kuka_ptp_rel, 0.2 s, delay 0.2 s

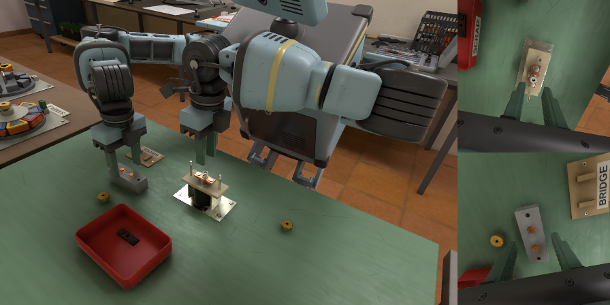R joints 127 42 -92 105 95 -91 -27, 509 -192 58, 2 1 -100, -100 0 -2, 54. L joints 139 14 -91 98 109 -90 -4, 441 -3 135, 0 -1 -100, -100 -2 0, 27. Torso joints 362. Base. Camera 855 302 502, -70 -42 -57, -55 83 6

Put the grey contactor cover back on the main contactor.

R: PTP_REL {A1 -0.86, A2 0.06, A3 -0.30, A4 0.14, A5 -0.83, A6 0.68, A7 0.05}
